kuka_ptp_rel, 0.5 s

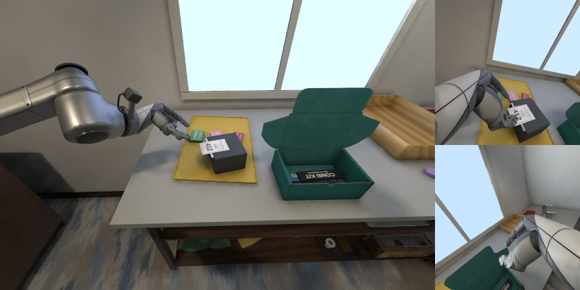R joints 11 88 58 123 -97 105 -79, 399 -414 382, 65 42 -64, 54 -84 0, 12, tips 15 30 134, 16 71 135, 7 47 80, -11 44 72. L joints 62 72 -42 128 -118 55 -75, 542 89 173, 14 -75 -65, -98 -18 -1, 27, tips 14 -21 134, 16 -81 136, 7 -47 80, -11 -44 71. Torso joints 552. Base. Head 0 40. Camera 134 -2 460, 76 0 -65, 0 -100 0

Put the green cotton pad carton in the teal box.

R: PTP_REL {A1 0.09, A2 -0.41, A3 1.10, A4 0.07, A5 0.36, A6 1.00, A7 -0.27}
R: GRIP(12.6)
L: PTP_REL {A1 0.26, A2 0.17, A3 0.34, A4 0.90, A5 -0.19, A6 0.61, A7 0.75}
L: GRIP(26.5)
SET_base({forward 35.3, left -2.4, turn_left 8.60})
